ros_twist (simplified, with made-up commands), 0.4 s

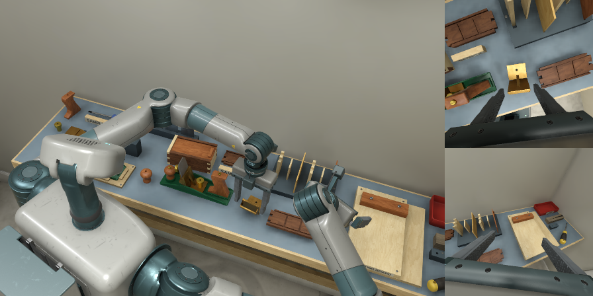R 565 -414 236, 72 -16 -67, -21 -98 0, 128. L 529 -144 61, 0 0 -100, 10 -99 0, 80. Base. Camera -244 -535 1200, 58 38 -72, 59 -81 4

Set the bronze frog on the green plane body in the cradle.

right_twist: {linear: {x: 0.000, y: 0.000, z: 0.000}, angular: {x: 0.00, y: 0.00, z: 0.00}}
right_gripper: {position: 0.128}
left_twist: {linear: {x: -0.001, y: -0.002, z: -0.014}, angular: {x: 0.00, y: 0.00, z: 0.00}}
left_gripper: {position: 0.080}
cmd_vel: {linear: {x: 0.000, y: 0.000}, angular: {z: 0.000}}
